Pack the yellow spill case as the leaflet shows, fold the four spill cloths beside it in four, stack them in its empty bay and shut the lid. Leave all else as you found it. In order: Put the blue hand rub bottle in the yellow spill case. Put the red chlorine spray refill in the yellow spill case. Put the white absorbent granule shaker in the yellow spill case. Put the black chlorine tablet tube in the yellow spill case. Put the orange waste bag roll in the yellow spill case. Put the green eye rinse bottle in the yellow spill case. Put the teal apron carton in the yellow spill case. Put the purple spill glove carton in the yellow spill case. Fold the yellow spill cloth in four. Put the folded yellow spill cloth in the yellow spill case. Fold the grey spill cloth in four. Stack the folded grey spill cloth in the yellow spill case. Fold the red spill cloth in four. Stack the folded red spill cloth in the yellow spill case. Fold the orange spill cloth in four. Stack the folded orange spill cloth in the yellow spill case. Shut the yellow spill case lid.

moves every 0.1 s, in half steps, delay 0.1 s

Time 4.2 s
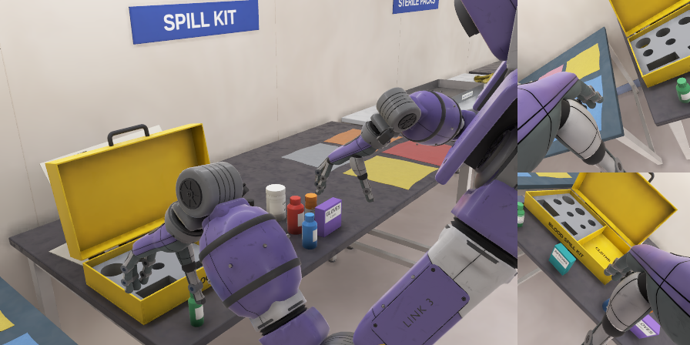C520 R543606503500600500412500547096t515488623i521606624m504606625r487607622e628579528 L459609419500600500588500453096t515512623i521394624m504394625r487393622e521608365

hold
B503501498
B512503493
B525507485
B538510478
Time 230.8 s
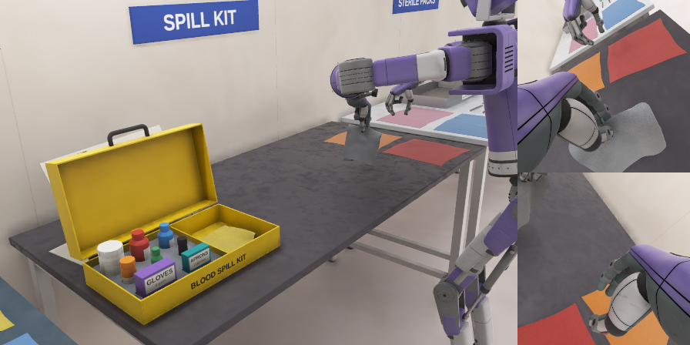C520 R638618736500600500401500513036t515521624i524572625m506572625r490540566e735557732 L589619678500600501455501411000t517456622i524440625m507442624r490457556e564556586

L470500441499472498500m498512495e510490431
L471498443500472500500t502478489m498513494
L471500443498472501500
L470498441498472501500
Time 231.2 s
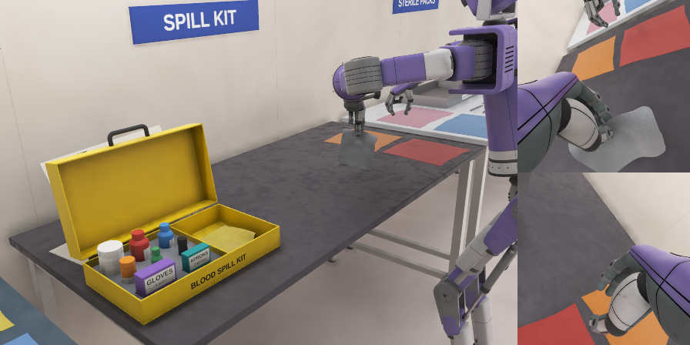C520 R638618736500600500401500513036t515521624i524572625m506572625r490540566e735556732 L582619666500600501475501403000t517457622i524441625m506442625r490457556e566553571

L470500441498472501500t502477489
L470500441500472500500
L472500440500472500500i497515494
L476500440498472501500
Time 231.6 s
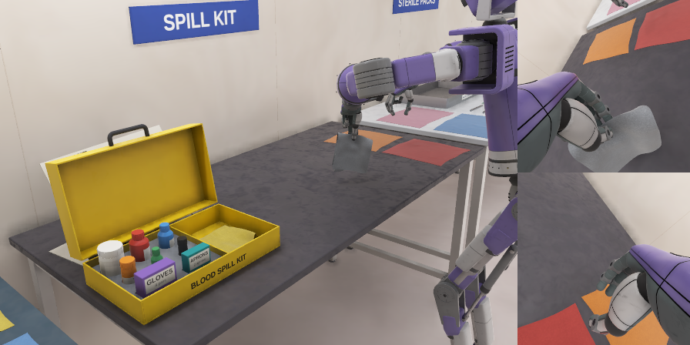C520 R638618736500600500401500513036t515521624i524572625m506572625r490540566e735556732 L576618653500600501495501400000t516457622i524441625m506442625r490457556e571553557

L478500440497472499500
L477500438499472498500
L480500439500472500500
L482500438498472501500
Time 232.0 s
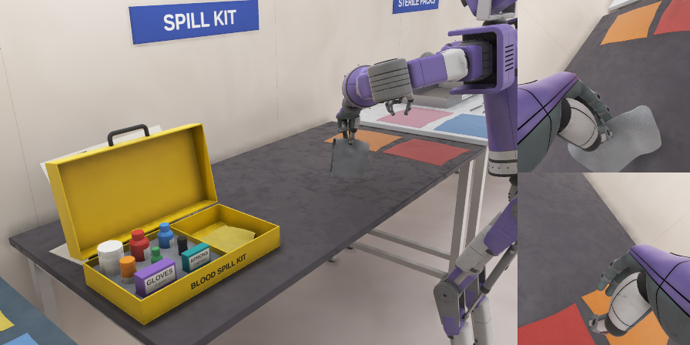C520 R638618736500600500401500513036t515521624i524572625m506572625r490540566e735556732 L571618641500600500516500401000t516457622i524441625m506442625r490457556e577552544

L484502437498472501500
L484502439500472500500
L485502436500470500500
L486500438500472500500
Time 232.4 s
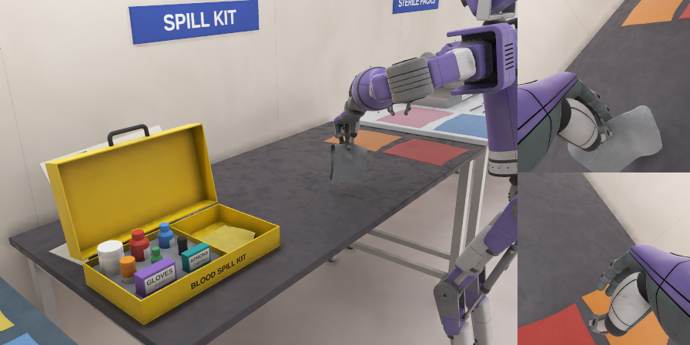C520 R638618736500600500401500513036t515521624i524572625m506572625r490540566e735556732 L567619627500600500536500407000t515457622i524441625m506442625r490457556e586550533

L485502436500472500500e549496455
L485502436500472500500e553500457
L486502438500472500500
L486500438498472501500
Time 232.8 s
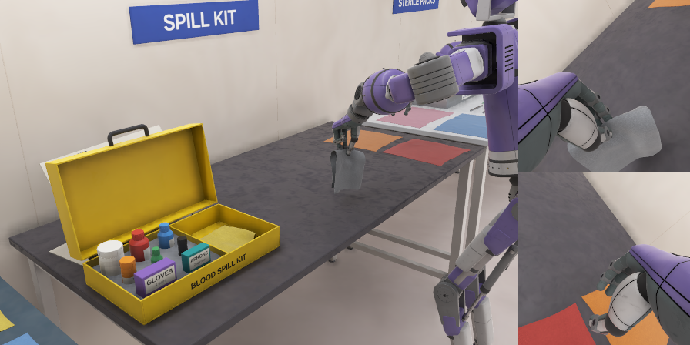C520 R638618736500600500401500513036t515521624i524572625m506572625r490540566e735557732 L564619614500600500554500416000t515457622i524441625m506442625r490457556e597549524

L487502440498474501500
L487500449500476500500
L489500459500480500500
L493502470500486500500
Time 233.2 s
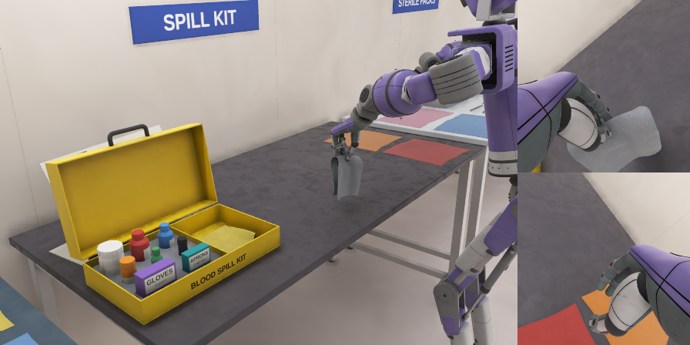C520 R638618736500600500401500514036t515521624i524572625m506572625r490540566e735557732 L561619602500600500569500428000t515457622i524441625m506442625r490457556e606547518

L496502482500492500500
L498500492
hold
hold
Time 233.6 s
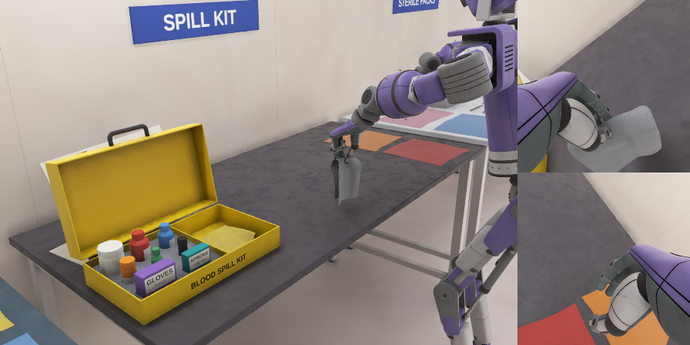C520 R638618736500600500401500514036t515521624i524572625m506572625r490540566e735557732 L560619597500600500574500433000t515457622i524441625m506442625r490457556e609547517

hold
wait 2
B499503500
B498508500
B497514500
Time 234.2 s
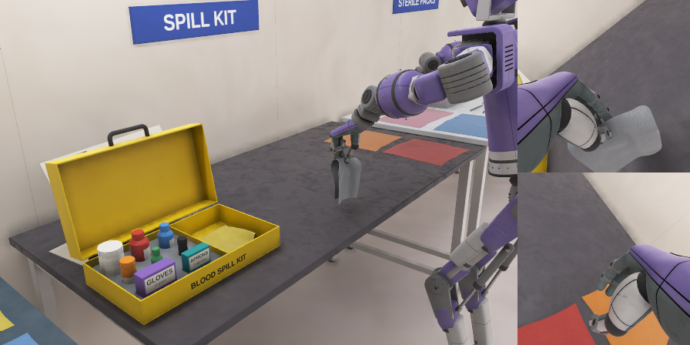C520 R638618735500600500401500513036t515521624i524572625m506572625r490540566e735557731 L560619597500600500574500433000t515457622i524441625m506442625r490457556e609547516

B496520499
B494525499
B493529499
B493532500
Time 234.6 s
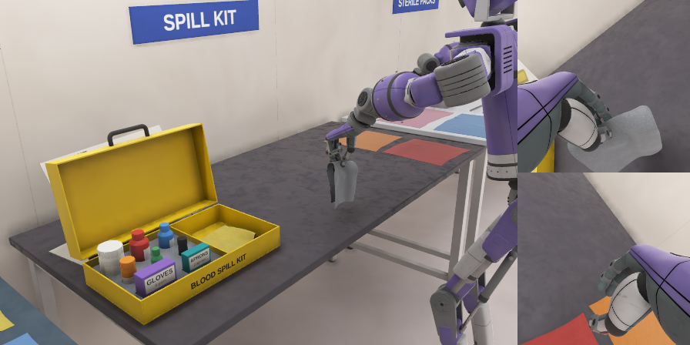C520 R633618727500600500401500514036t515521624i524572625m506572625r490540566e731557724 L555619589500600500574500433000t515457622i524441625m506442625r490457556e605547510

B493535500
B492537499
B491537499
B492537499
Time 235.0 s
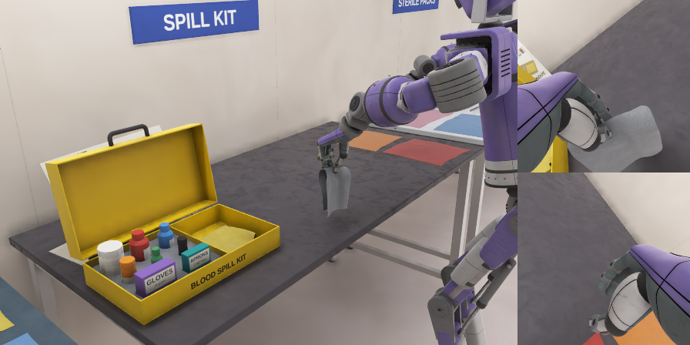C520 R626618714500600500401500514036t515521624i524572625m506572625r490540566e724557712 L547619576500600500574500433000t515457622i524441625m506442625r490457556e598547497

B492535499
B493532499
B494529500
B494525500
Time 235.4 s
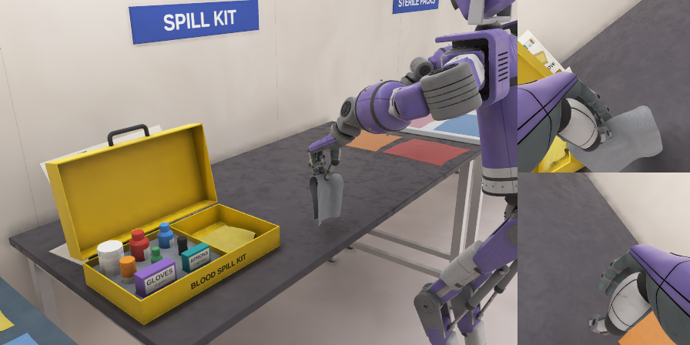C520 R619618701500600500401500514036t515521624i524572625m506572625r490540566e717557698 L540619563500600500574500432000t515457622i524441625m506442625r490457556e590547484

B495520500
B497515499
B498509499
B499504500
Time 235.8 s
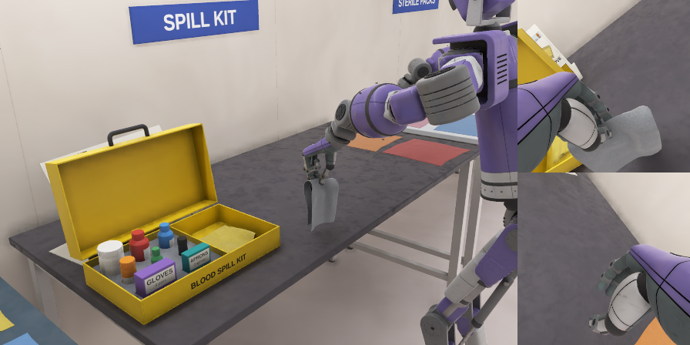C520 R615618694500600500401500514036t515521624i524572625m506572625r490540566e712557690 L536619556500600500574500432000t515457622i524441625m506442625r490457556e585547476

B500504500
B500508500
B500514500
B500520501
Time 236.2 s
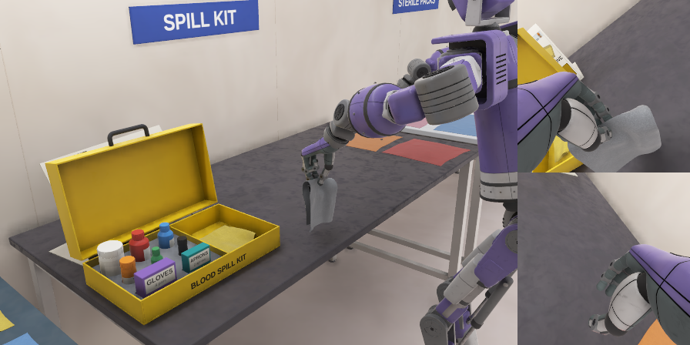C520 R613618693500600500401500514036t515521624i524572625m506572625r490540566e711557688 L535619555500600500574500432000t515457622i524441625m506442625r490457556e584547474

B500525500
B500530500
B500533500
B500536501
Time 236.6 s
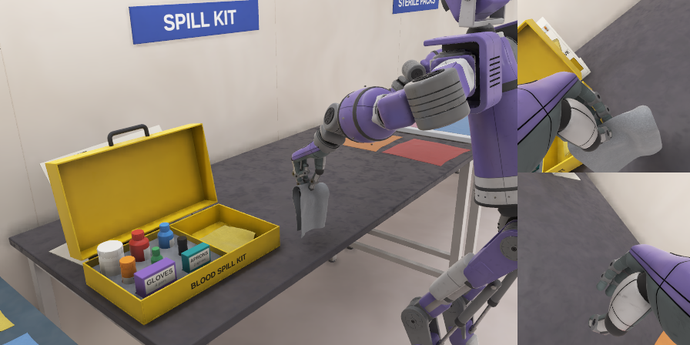C520 R606618684500600500401500514036t515521624i524572625m506572625r490540566e704557681 L527619546500600500574500432000t515457622i524441625m506442625r490457556e577547467

B500536500
B500537500
B500537500
B500535500
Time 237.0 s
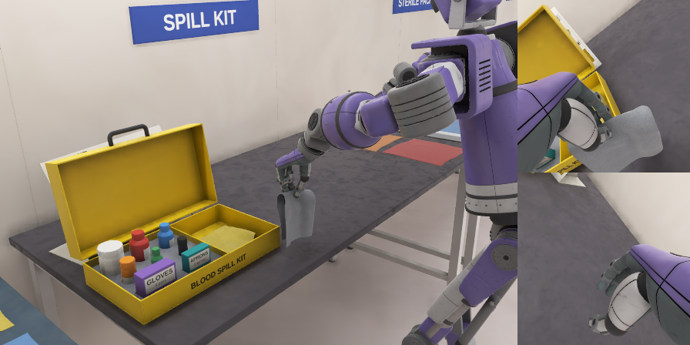C520 R595618673500600500401500514036t515521624i524572625m506572625r490540566e694557669 L517619535500600500574500432000t515457622i524441625m506442625r490457556e567547455

B500534500
B500530500
B500527501
B500522501
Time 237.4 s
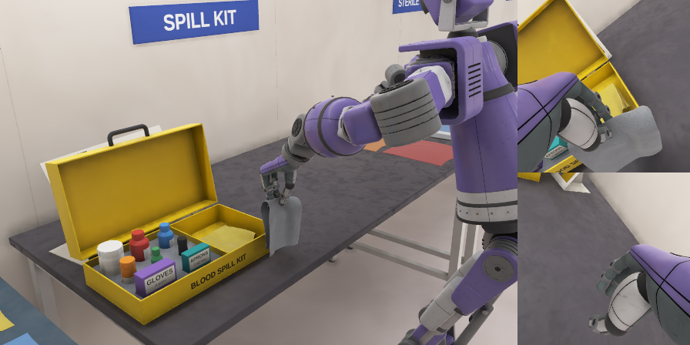C520 R586618662500600500401500514036t515521624i524572625m506572625r490540566e684557659 L507619524500600500574500432000t515457622i524441625m506442625r490457556e557547445

B500517500
B500511500
B500505500
hold
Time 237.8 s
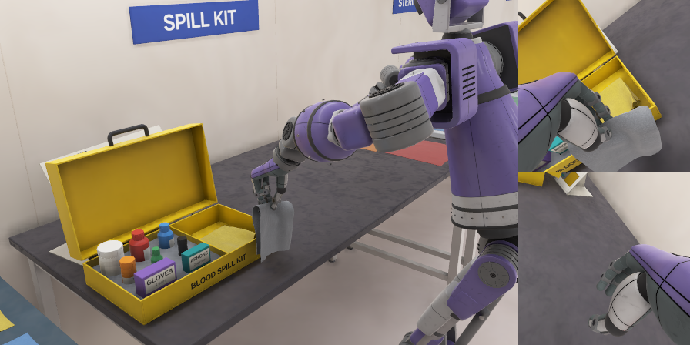C520 R581618657500600500401500514036t515521624i524572625m506572625r490540566e679557653 L503619519500600500574500433000t515457622i524441625m506442625r490457556e552547439

hold
hold
hold
hold
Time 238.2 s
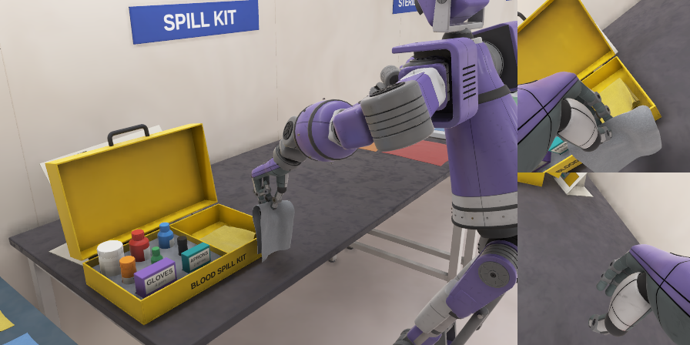C520 R581618658500600500401500514036t515521624i524572625m506572625r490540566e679557653 L503619520500600500574500433000t515457622i524441625m506442625r490457556e552547439

hold
hold
L490504507
L480508514499500498500
L470512521
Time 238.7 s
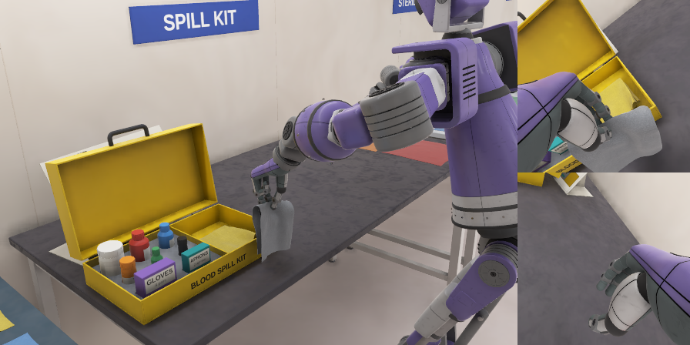C520 R581618658500600500401500514036t515521624i524572625m506572625r490540566e679557653 L502619520500600500574500433000t515457622i524441625m506442625r490457556e551547439

L463514524496500497500
L460514528496500497500
L461514530496500497500
L463516529496500497500
